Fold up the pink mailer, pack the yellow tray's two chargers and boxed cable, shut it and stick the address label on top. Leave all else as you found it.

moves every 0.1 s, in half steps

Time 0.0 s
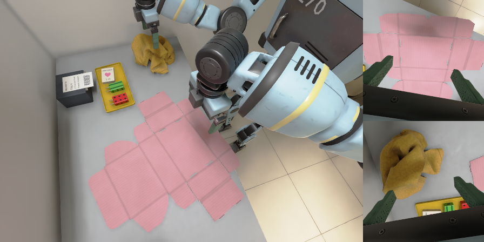C565 R474621400499600500542501409110e546594386 L520608305500600500543500410110e586554265

hold
B500501500
B500504499
B501509498
B501514497
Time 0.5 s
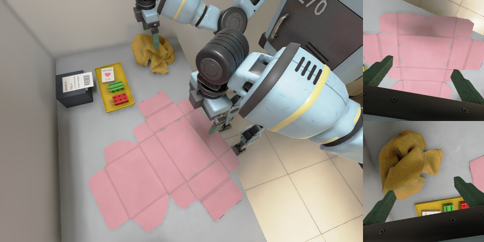C565 R475622399499600500542501409110e547594385 L521608304500600500542500409110e586554263

B501518496
B501522496
B502526495
B502529494
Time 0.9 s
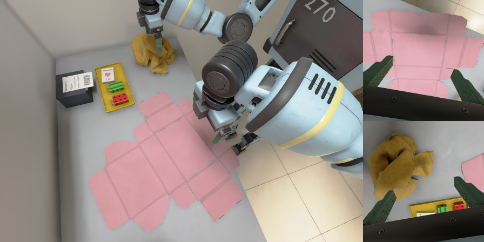C565 R479621393499600500541501409110e550594377 L523608297500600500541500409110e588554255

B503532493
B503534493
B503536493
B502537493
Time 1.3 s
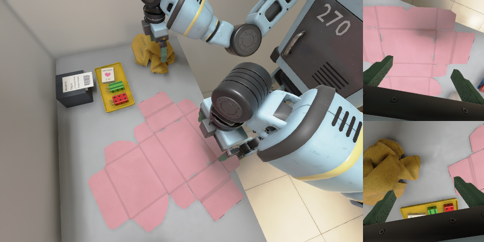C565 R484621382499600501539501408110e555594365 L526608285500600500539500408110e590554242

B502538492
B503538492
B503538492
B503536493
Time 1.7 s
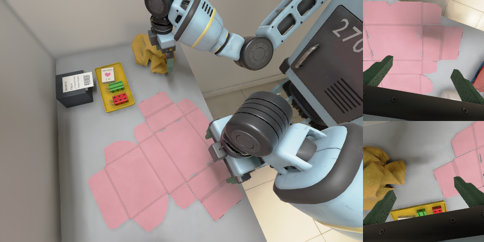C565 R490621369499600501537501407110e561594351 L530608272500600500537500407110e593554228

B502535493
B502533493
B502531494
B502528495
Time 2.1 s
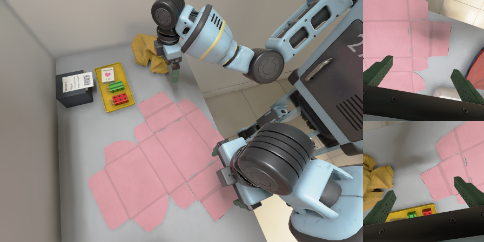C565 R495621360499600501535501406110e565594339 L533608261500600500535500406110e595554215

B502524495
B502520495
B501516496
B501512498
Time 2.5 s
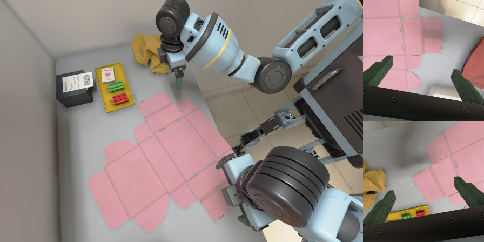C565 R498621352499600501533501406110e568594331 L535608253500600500534500406110e596554206

B500507499
hold
hold
hold
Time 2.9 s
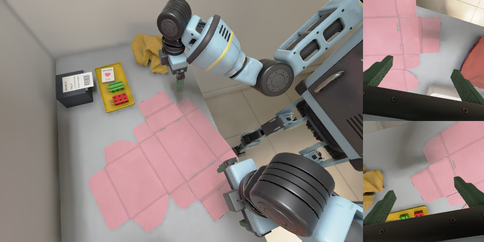C565 R499621350499600501533501406110e569594330 L535608251500600500534500406110e597554205

hold
hold
R501502499 L500502500
R501518501500500497500e499518501 L501518501500500497500e494518494
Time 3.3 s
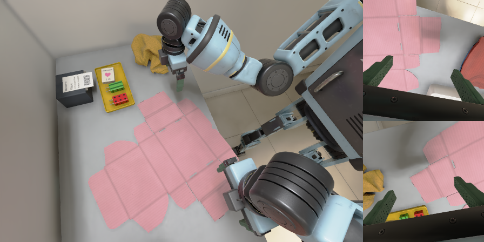C565 R499622350499600501533501406110e569595330 L535608251500600500534500406110e597554205

R506546503503500494500e496540493 L501542501501500496500e486542486
R514598506504500487500e499570493 L503560500501500496500e480562477
R523632506507500482500e504586499 L499554499e480564474
R527636510507500482500e507588504 L499546499e482560479
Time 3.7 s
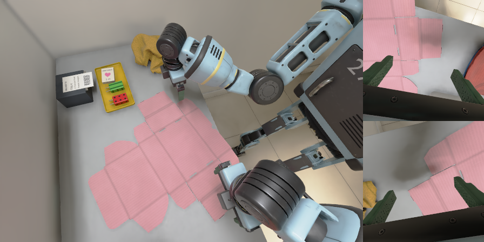C565 R502642351509600504533501406110e569608329 L536620251503600501534500406110e593566201

R528616511504500484500e507582504 L500538500e485554482
R524596510504500487500e506574503 L500530500e486550483
R523588509506500489500e506570500 L500528500500500503500e486548486
R521586507504500490500e506568500 L497526500e487548487
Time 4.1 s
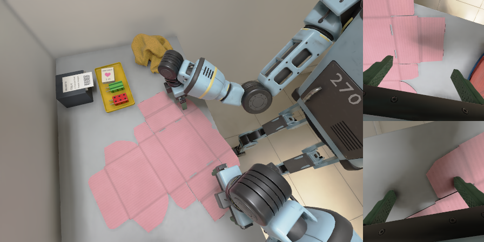C565 R506660353518598505533499406109e569623330 L536628251502600501534500406110e590577198

R497502500500500500500e499506493 L496500501e497506497
R494504500500500500500e506490500 L492494503e501488504
hold
hold
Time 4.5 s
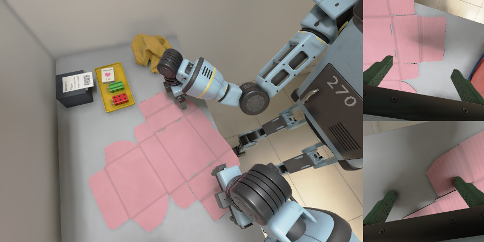C565 R505659353518598504534498406110e568623330 L536627251501600501534500406110e590577197

hold
R483482494499500504500e486480489
R459458487497500508500e470466484
R439434479496500513500e458454486
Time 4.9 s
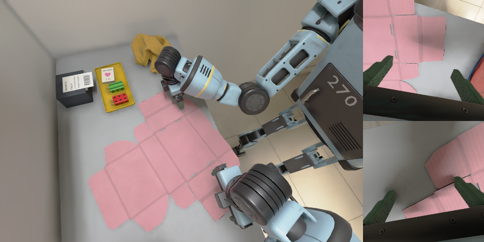C565 R501655352515599503534498406110e565620328 L536627251501600501534500406110e590577197

R435424477494500514500e453450490
R432414474493500516500e452444491
R435416471493500516500e455444494
R435416471494500514500e458442497
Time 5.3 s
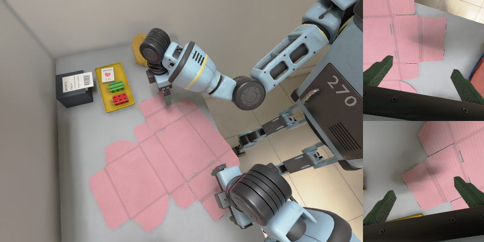C565 R487638346504600498534497406110e555608326 L536628251501600501534500406110e590577197

R441420474494500511500
R465452484496500507500
hold
hold
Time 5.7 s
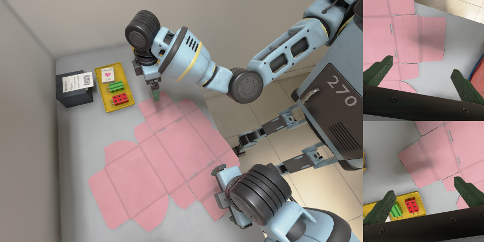C565 R479627343498600496534497406110e550600326 L536628251501600501534500406110e590577197

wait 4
R500502500
hold
hold
hold
R499498499
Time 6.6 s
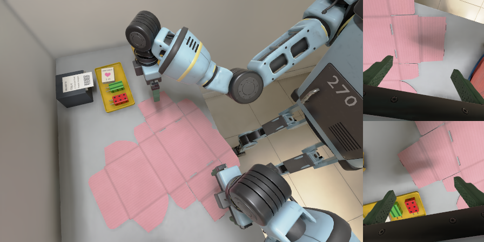C565 R479627343498600496534497406110e550600326 L536628251501600501534500406110e590577197

R493494496499500504500
R489488494497498508500e497500503
R484482490496498510500e497502506
R482476490494498511500e494500508
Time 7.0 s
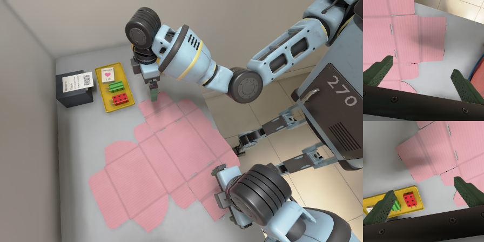C565 R476624341492599493535496407110e550600327 L536628251501600501534500406110e590577197

R477470486493496513500e493500510
R475464483493494516500e493500510
R473460479491492517500e493500513
R473454476490492521500e491498514
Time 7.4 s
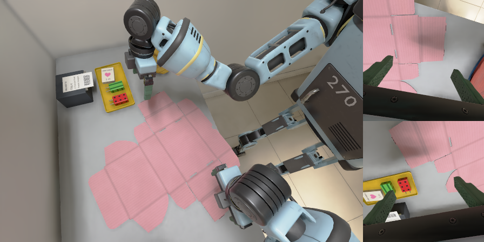C565 R471615337481597487540496409110e548600329 L536628251501600501534500406110e590578197

R473450476489490523500e491500517
R473446473489488523500e489500520
R473442473489488523500e487500524
R476438473489488525500e487502527
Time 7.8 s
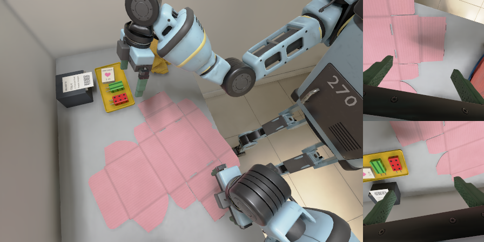C565 R465603331466591477549496413110e545600333 L536628251501600501534500406110e590578197

R482438476489486525500e486504534
R486440480490484524500e484506541
R489442486490482524500e483506548
R493446490491482523500e483508556
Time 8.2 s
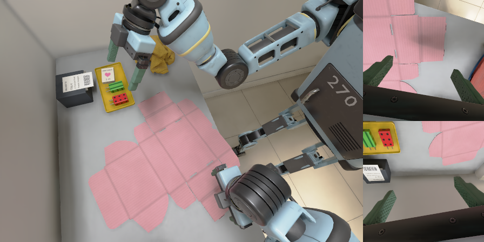C565 R463592328455583468558500418110e542601342 L536628251501600501534500406110e590578197

R499450496494482523500e484508564
R506456500497480520500e486508573
R513464501497480517500e487506581
R521472502499480513500e490502586
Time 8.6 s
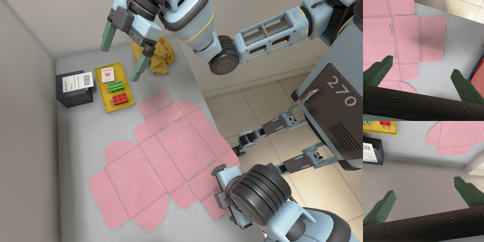C565 R464582327448575458569508428110e539602357 L536628251501600501534500406110e590578197

R531478494501478510500e493496589
R542484483503476506500e494488588
R555492471504478499500e493480581 L500502500
R562498458507482493500e491470568
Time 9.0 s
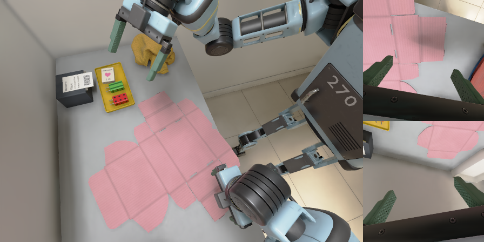C565 R474579322454575453580512441110e537600375 L536628251501600501534500406110e590578197

R564506454509486489500e490462552
R562512455509492486500e491460540
R561518459510496484500e491460531
R557524466511500483500e491458525
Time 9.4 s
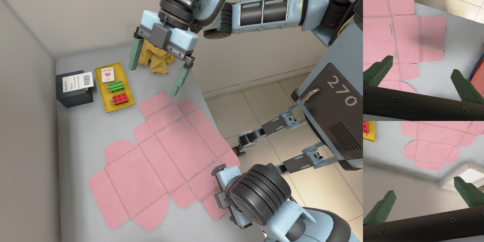C565 R487582313464583457583508446110e535592384 L536628251501600501534500406110e590577197

R554530475511504483500e491460523
R552536485514506483500e493462521
R551542495516508482500e494464523
R547542502513510482500e497464523
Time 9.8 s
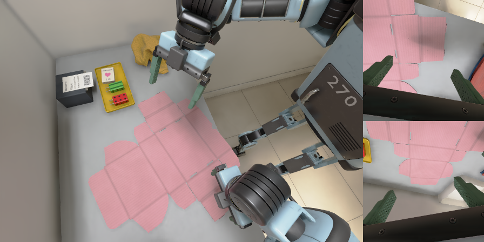C565 R498590310473591467581503441110e534583389 L536628251501600501534500406110e590578197

R544546510514512480500e498468521
R542544517516514482500e500468520
R541544521516514482500e501472518
R537542526514516483500e501474518
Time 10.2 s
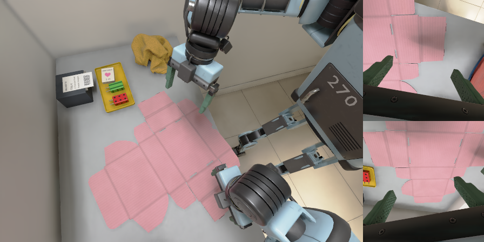C565 R507600314483596480574499433110e534577394 L536628251501600501534500406110e590577197

R535540527514516483500e501476518
R531538528514516486500e503478517
R528532528513516487500e504480516
R527530530513514487500e504484516
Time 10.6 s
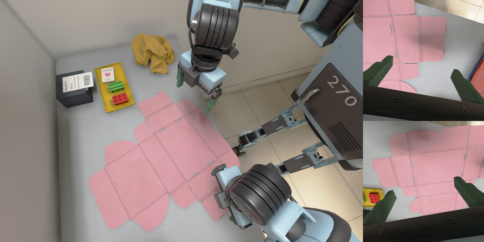C565 R514608320491599491565499424110e535572398 L536628251501600501534500406110e590577197

R524526527510512487500e503486511
R521522524510512490500e503488511
R517516520507512493500e503490508
R515514516507508493500e503492506
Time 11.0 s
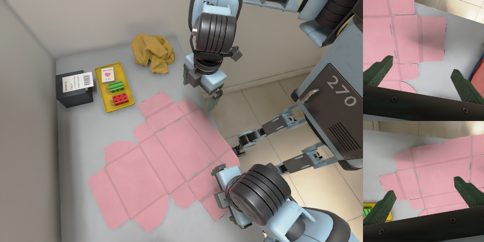C565 R518613325498600498558499419110e535569400 L536628251501600501534500406110e590578197

R510510513506506494500e501494504
R506506509503504497500e501496504
R503504506501502499500e501500504
R501500501e500498500
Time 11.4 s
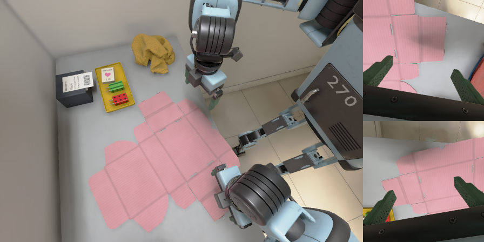C565 R520614327500600500556500417110e536568401 L536628251501600501534500406110e590578197

hold
hold
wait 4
R500498500
hold
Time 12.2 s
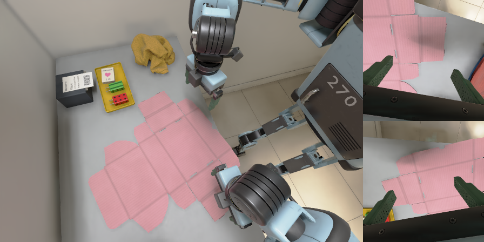C565 R520614327500600500557500418110e536568401 L536628251501600501534500406110e590578197

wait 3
L501500501501500499500
L504500507503498497500
L507502513507496496500
L508502520511494497500e503500497
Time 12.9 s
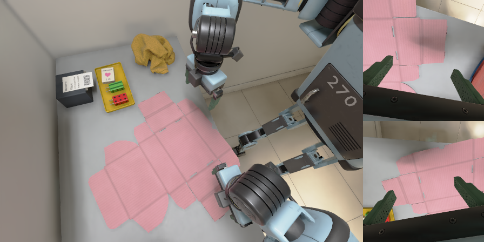C565 R520614327500600500557500418110e536568401 L537628253503600503535502406110e590578198

L511500523513492496500e504500496
L515498530516490493500e504502496
L518500535520486492500e504506496
L520498540524484490500e506506494
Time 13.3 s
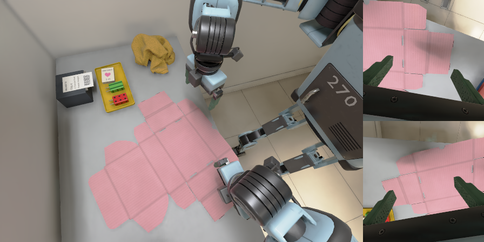C565 R520614327500600500557500418110e536568401 L540628259507599515543511410110e591579197

L522492545527482487500e507508493
L527488550528480483500e507510496
L528484554530478482500e509510494
L528478557533476479500e510510493
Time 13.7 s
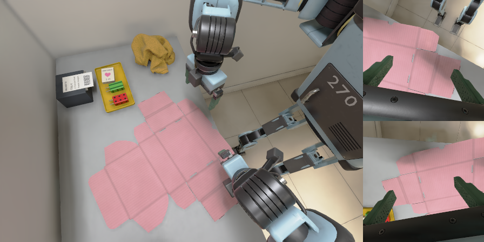C565 R520613326500600500557500418110e536568401 L544626268513593534555521419110e592580196

L531472560535474473500e510512493
L531464560535472470500e511512492
L529456558537470466500e513514490
L527448558538468462500e513514490
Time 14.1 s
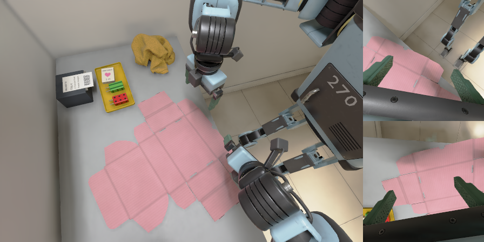C565 R520614327500600500557500418110e536568401 L552618282521575563577526442110e594583194

L524438555538466456500e513514490
L520432551540466452500e516516490
L514426542540466446500e516516490
L508420537540466441500e517514492
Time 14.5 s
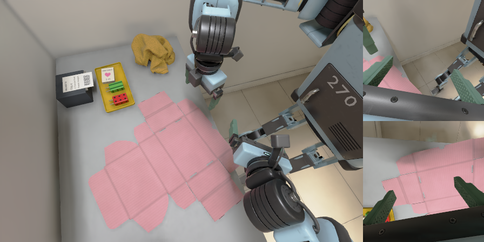C565 R520613327500600500557500418110e536568401 L556604293523545586595508470110e597586192

L501416530540466435500e517516492
L493412521538468431500e517516492
L484416510538472425500e517520492
L477418500540474421500e518518490
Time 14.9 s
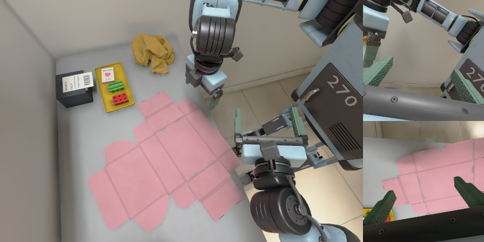C565 R520614327500600500557500418110e536568401 L554585298514508599592463490110e601589190

L469422491541474417500e520518489
L459430484540478412500e520516492
L452440477540482410500e518516493
L442452473540484404500e517514494
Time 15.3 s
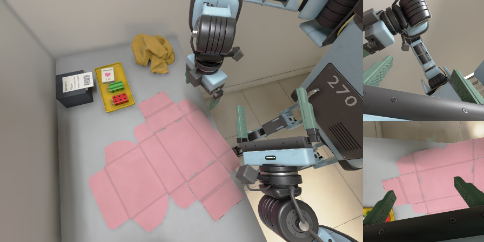C565 R520613326500600500557500418110e536568401 L546570295492477597554417485110e605592188

L436466473540486398500e513516496
L434480473541488394500e510512499
L432500477543490390500
L436516481543494387500
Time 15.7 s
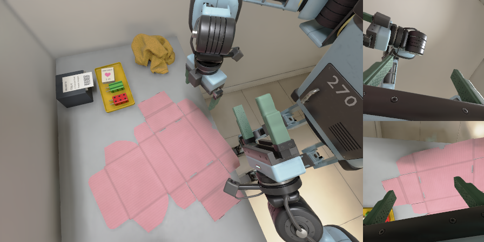C565 R520613326500600500557500418110e536568401 L532566289460468586484410459110e607594187

L443536491541496383500
L455550503539498383500
L470560518534498390500
L484566532529498395500e477500520
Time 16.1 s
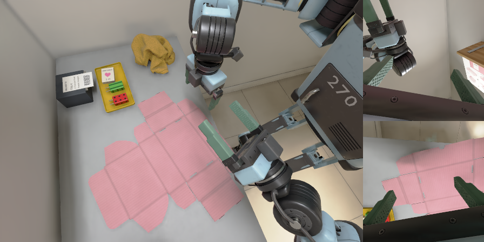C565 R520614326500600500557500418110e536568401 L522576290438489578429467438110e605595189

L497566540522498403500e470492521
L507564544515494407500e465486524
L518564547510492411500e463486528
L528560545506490418500e462482530
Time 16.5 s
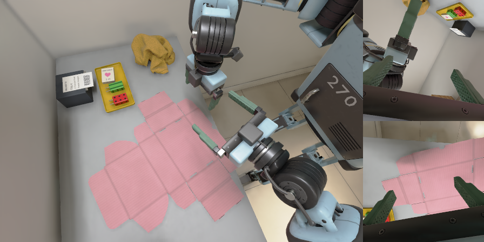C565 R520613326500600500557500418110e536568401 L523589299439523576429528435110e598593195

L534560540502488422500e463480531
L541558533496484425500e463480531
L548552526492480429500e466478531
L554552520490480433500e469480531
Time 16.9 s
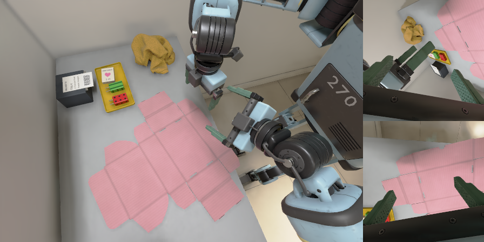C565 R520614327500600500557500418110e536568401 L532602306453555569463558428110e591589201

L554544512486478441500
L555542504483476443500
L557534500480476449500
L555532493478476455500
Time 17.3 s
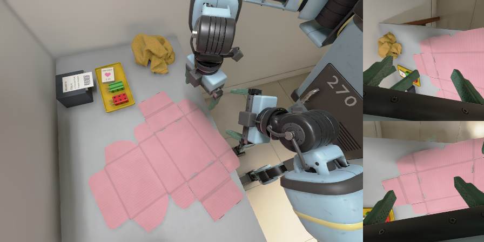C565 R520614327500600500557500418110e536568401 L544611308470579554501557418110e585586208

L551526489476476462500
L548520486475476466500
L547516485476478470500
L544512482476478476500
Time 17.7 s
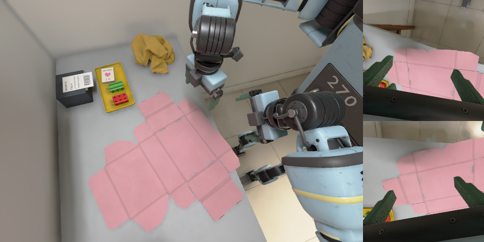C565 R520614327500600500557500418110e536568401 L555615305485593535529538412110e581582213

L538508479476480479500
L534504480476482482500
L530504479477482486500
L526502480480484489500e491494517
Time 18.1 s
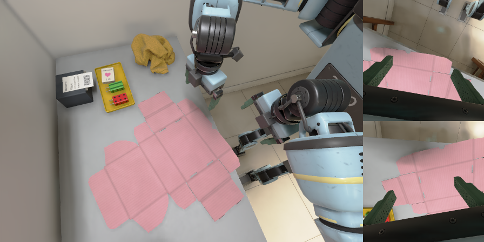C565 R520614327500600500557500418110e536568401 L562617301494598516546517413110e578578217

L523500483482488490500e493498516
L520498486484490493500
L516498487487490496500
L513498487490492496500
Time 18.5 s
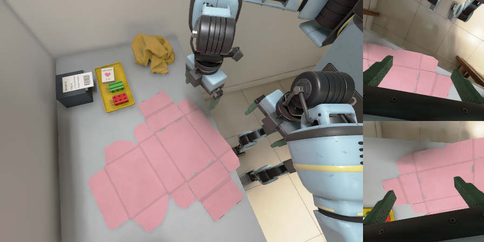C565 R520613327500600500557500418110e536568401 L567616297498600504554505416110e577577220

L509498492492494497500
L504498496
L501500499497500500500
L501500499499500499500
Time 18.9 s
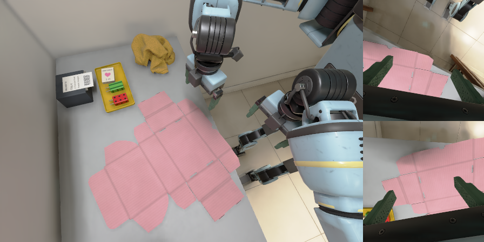C565 R520614327500600500557500418110e536568401 L568616296500600500556500417110e576576221

L500500500
hold
hold
R500508500e500526497 L500508500e500524503
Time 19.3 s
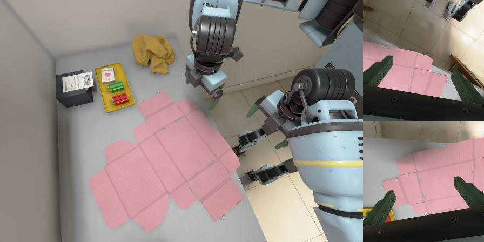C565 R520614327500600500557500418110e536568401 L568616296500600500556500417110e576576221

R500524500500500497500e497576492 L500522500501500499500e499560507
R500538500e496610484 L500534500e494586511
R499534501e496608482 L500532500e493584516
R500512500500500503500e499582482 L500516500499500501500e496562516
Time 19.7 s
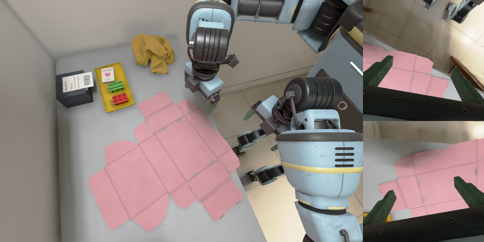C565 R520620327502600500557499418110e535588398 L568622296501600501556500417110e576591223

R500496500e501546484 L500500500e500530514
Re503516492 L500496500499500501500e501510507
hold
R500504500500500500500
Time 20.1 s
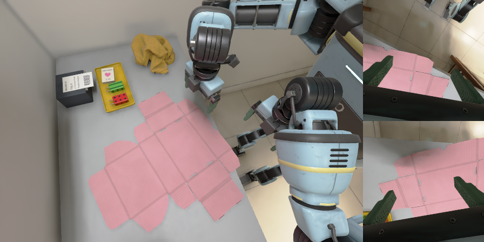C565 R520620327500600500556500417110e535593396 L568622296500600500556500417110e576595225

hold
R497504497499500501480 L500502500500500500460
R490512490497500503500e496490501 L499504501500500503460e497490494
R477526477497500506500e493482499 L499508501499500504460e496482493
